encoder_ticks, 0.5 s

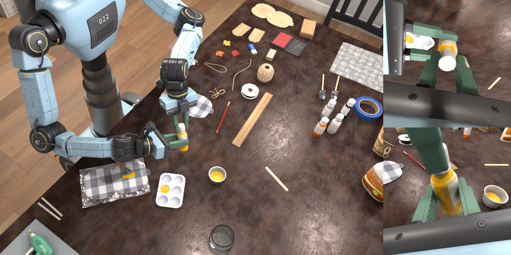R joints 22 27 -18 97 -97 50 -69, 540 -123 869, 52 82 -26, 84 -42 34, 32. L joints 79 -3 -72 70 -118 86 42, 525 -111 922, 28 -20 -94, 45 89 -6, 24. Torso joints 210. Camera 916 -687 1885, -30 50 -81, 82 57 4
2300,2356,1845,3152,943,2621,1265,32,2951,2014,1227,2842,711,3028,2529,24,210

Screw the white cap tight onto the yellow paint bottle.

2362,2363,1824,3080,1020,2720,1198,22,2989,2023,1159,2841,768,2982,1835,0,212
